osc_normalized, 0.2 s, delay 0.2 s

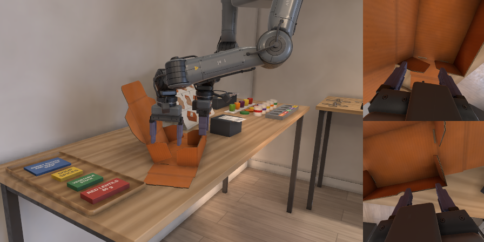R 240 28 88, 0 0 -100, -44 -90 0, 60. L 413 137 90, 1 -1 -100, -91 42 -2, 80. Base. Camera 612 1085 402, -25 -94 -24, -97 25 2

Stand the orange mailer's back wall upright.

[0.000, 0.000, 0.000, 0.000, 0.000, 0.000, -0.28, -0.070, 0.033, -0.028, 0.001, 0.005, -0.002, -0.28, 0.000, 0.000, 0.000]
